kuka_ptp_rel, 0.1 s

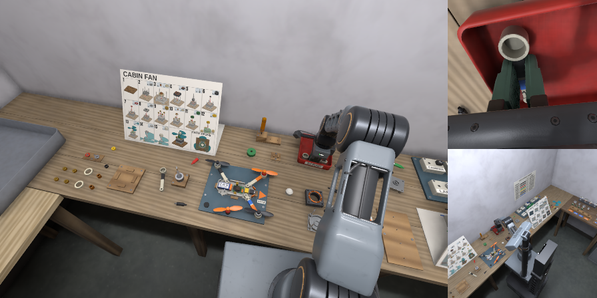R joints 13 57 80 0 42 -93, 582 -121 19, 0 1 -100, 98 -19 0, 12. Torso joints 527. Base. Head 8 52. Camera 14 177 748, 61 9 -79, 14 -99 0

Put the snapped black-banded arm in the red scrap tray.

GRIP(20.7)
